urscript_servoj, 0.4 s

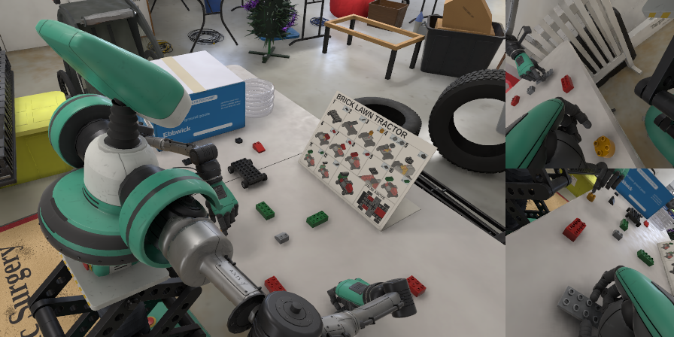R joints 70 96 -82 93 133 -67 -102, 381 -455 752, 0 0 -100, 14 99 0, 16, tips 17 23 107, 18 65 108, 6 44 64, -9 41 57, -22 41 52. L joints 56 35 -68 132 65 -72 -15, 298 -49 792, 0 0 -100, 15 99 0, 35, tips 15 -12 125, 15 -81 125, 6 -43 75, -10 -40 66, -21 -39 60. Torso joints 173. Base. Camera -144 -707 1629, 52 60 -62, 76 -65 1
servoj([1.2144, 1.6791, -1.4281, 1.6304, 2.3146, -1.1712, -1.7865]) # right
rq_move(211) # right
set_thumb([0.017, 0.023, 0.107]) # right
set_index([0.018, 0.065, 0.108]) # right
set_middle([0.006, 0.044, 0.064]) # right
set_ring([-0.009, 0.041, 0.057]) # right
set_little([-0.022, 0.041, 0.052]) # right
servoj([0.9829, 0.6078, -1.1846, 2.2967, 1.1377, -1.2541, -0.2564]) # left
rq_move(163) # left
set_thumb([0.015, -0.012, 0.125]) # left
set_index([0.015, -0.081, 0.125]) # left
set_middle([0.006, -0.043, 0.075]) # left
set_ring([-0.010, -0.040, 0.066]) # left
set_little([-0.021, -0.039, 0.060]) # left
set_torso([0.173])
set_base([0.000, 0.000, 0.0000])

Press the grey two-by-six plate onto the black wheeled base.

servoj([1.2455, 1.6844, -1.3479, 1.7820, 2.2488, -1.1596, -1.5875]) # right
rq_move(250) # right
set_thumb([0.016, 0.027, 0.105]) # right
set_index([0.019, 0.057, 0.105]) # right
set_middle([0.006, 0.045, 0.063]) # right
set_ring([-0.010, 0.043, 0.056]) # right
set_little([-0.022, 0.042, 0.051]) # right
servoj([0.9827, 0.6079, -1.1844, 2.2955, 1.1384, -1.2534, -0.2576]) # left
rq_move(162) # left
set_ring([-0.010, -0.040, 0.065]) # left
set_base([0.000, 0.000, -0.0001])
